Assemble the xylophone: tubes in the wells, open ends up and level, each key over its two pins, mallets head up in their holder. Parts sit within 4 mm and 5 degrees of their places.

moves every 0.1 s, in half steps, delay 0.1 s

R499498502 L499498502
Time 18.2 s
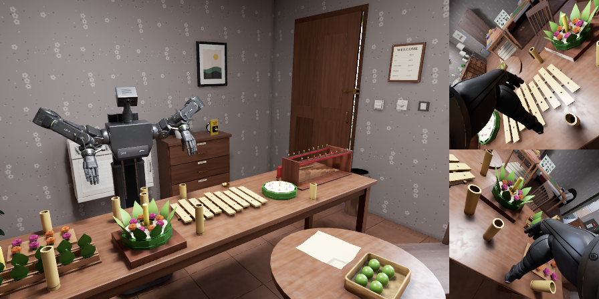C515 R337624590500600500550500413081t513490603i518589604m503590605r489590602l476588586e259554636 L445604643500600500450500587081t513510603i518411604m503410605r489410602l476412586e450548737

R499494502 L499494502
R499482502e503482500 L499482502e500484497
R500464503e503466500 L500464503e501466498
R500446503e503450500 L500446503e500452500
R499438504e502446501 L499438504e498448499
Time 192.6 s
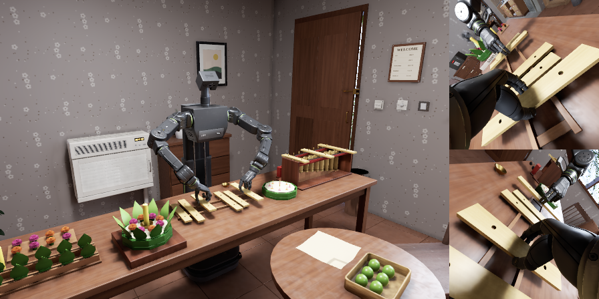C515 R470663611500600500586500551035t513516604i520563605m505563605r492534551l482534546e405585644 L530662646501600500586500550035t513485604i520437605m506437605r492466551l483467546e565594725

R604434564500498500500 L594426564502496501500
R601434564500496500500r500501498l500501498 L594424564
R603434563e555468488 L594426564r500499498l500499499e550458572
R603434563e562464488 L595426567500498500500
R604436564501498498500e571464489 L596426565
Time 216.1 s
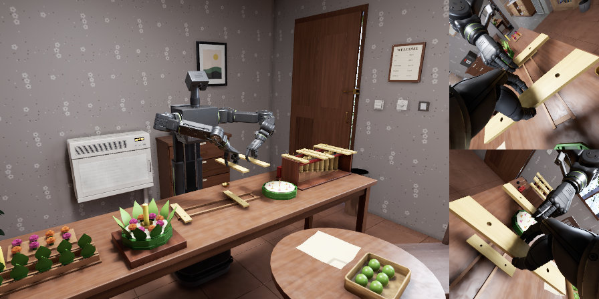C515 R507619631500600500584500555035t513515604i520563606m505563605r491534548l482534543e417560630 L537618651499600500583501556035t513484604i520437605m505437605r491465547l482465543e567572735

hold
B500503500
B500509500
B500516500
B500523499
B500529499
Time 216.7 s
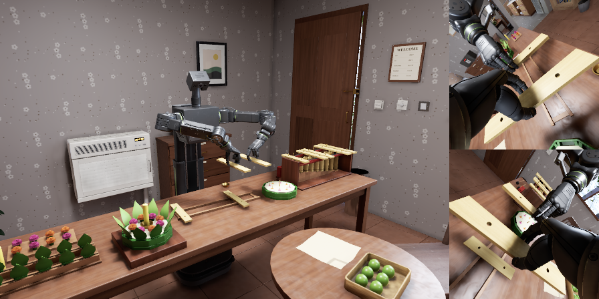C515 R510619633500600500584500555035t513515604i520563606m505563605r491534548l482534543e420560631 L540618653500600500583500556035t513484604i520437605m505437605r491465547l482465543e570572737

B500535499
B500541500
B500547500
B500551499
B500555499
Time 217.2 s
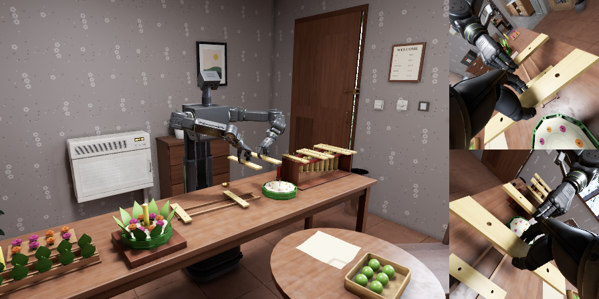C515 R527619645500600500584500555035t513515604i520563606m505563605r491534548l482534543e436560642 L558618665499600500583500555035t513484604i520437605m505437605r491465547l482465543e586572748

B500560499
B499563499
B499566499
B500568499
B500571499
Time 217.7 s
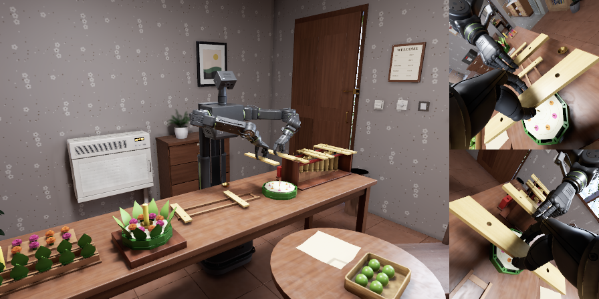C515 R554619663500600500584500554035t513515604i520563606m505563605r491534548l482534543e462560660 L585618683499600500583501555035t513484604i520437605m505437605r491465547l482465543e612572765

B500571499
B500572499
L498498503 B500572499
B500571499
B500569499
